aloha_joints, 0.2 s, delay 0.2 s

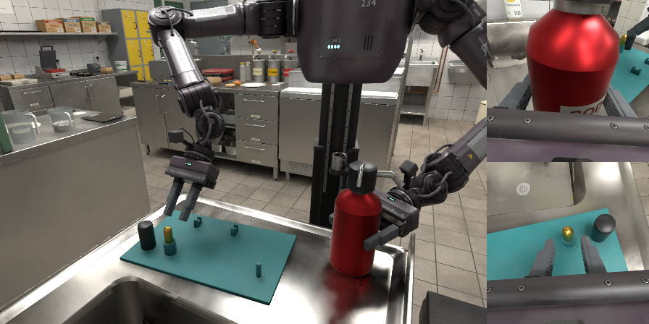R joints 86 69 -124 108 -20 -43 -55, 535 -353 953, 64 -18 -74, -28 -96 0, 35. L joints 19 41 -66 93 10 10 -142, 511 11 946, 64 -75 -17, -76 -64 0, 84. Torso joints 856. Base. Camera 1043 -62 1299, -89 -24 -38, -25 97 -3
[0.334, 0.721, -1.150, 1.620, 0.171, 0.174, -2.472, 0.76, 1.504, 1.201, -2.163, 1.893, -0.349, -0.745, -0.954, 0.31, 0.856, 0.000, 0.000, 0.000]

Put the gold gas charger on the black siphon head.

[0.336, 0.721, -1.149, 1.620, 0.168, 0.174, -2.469, 0.55, 1.492, 1.202, -2.169, 1.879, -0.308, -0.733, -0.982, 0.31, 0.856, 0.000, 0.000, 0.000]
